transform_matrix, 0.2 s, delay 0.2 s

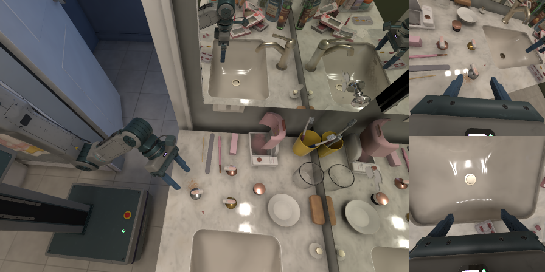R 724 -241 69, 0 0 -100, 0 -100 0, 110. L 613 138 102, 59 -40 -70, -29 -92 28, 64. Camera 726 -31 755, -7 45 -89, 100 9 -3
right matrix: 1.000 0.000 -0.002 0.724 0.000 -1.000 0.000 -0.241 -0.002 0.000 -1.000 0.069; gripper: 0.110
left matrix: 0.756 -0.287 0.589 0.613 -0.039 -0.917 -0.397 0.138 0.654 0.277 -0.704 0.102; gripper: 0.064

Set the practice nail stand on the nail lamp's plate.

right matrix: 1.000 0.000 -0.001 0.724 0.000 -1.000 -0.001 -0.241 -0.001 0.001 -1.000 0.069
left matrix: 0.775 -0.253 0.579 0.619 -0.036 -0.932 -0.359 0.132 0.631 0.257 -0.732 0.093
